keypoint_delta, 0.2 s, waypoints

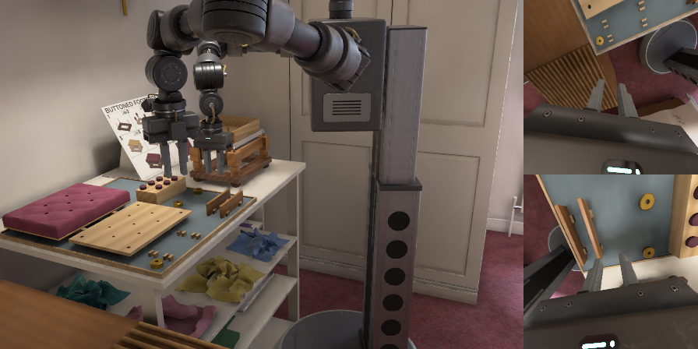R -161 462 1369, -1 100 -3, -90 0 43, 30. L -195 321 958, 0 100 0, 87 0 50, 24. Base. Camera 575, -1 33 94, 100 3 0

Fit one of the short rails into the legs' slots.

R507517461501501505501501505 L500499500 B500500500
